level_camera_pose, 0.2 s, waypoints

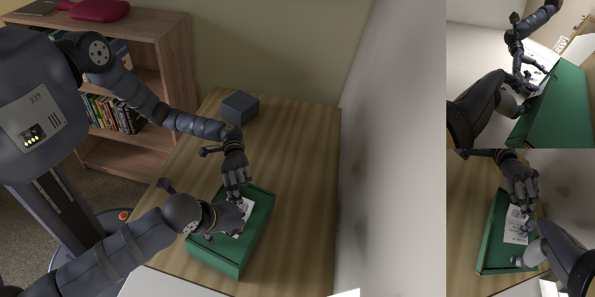R -8 633 336, -1 100 -4, 77 3 63, 54, tips 15 14 124, 24 83 126, 6 83 125, -10 40 66, -22 39 60. L 36 618 421, 27 53 -80, 25 76 59, 31, tips 16 -22 124, 24 -68 126, 6 -69 126, -10 -40 66, -22 -40 58. Base. Camera 1505, -1 71 70, 100 1 0
R498658334499600496577503563054t500500500i500500500m500500500r500500500l500500500 L509655355527553420525576559031t500500500i500500500m500500500r500500500l500500500 B500500500

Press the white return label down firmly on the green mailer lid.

R498660333498600495577505563053i500499499m500499501 L512655360527554420525576560035t499503501m500501500
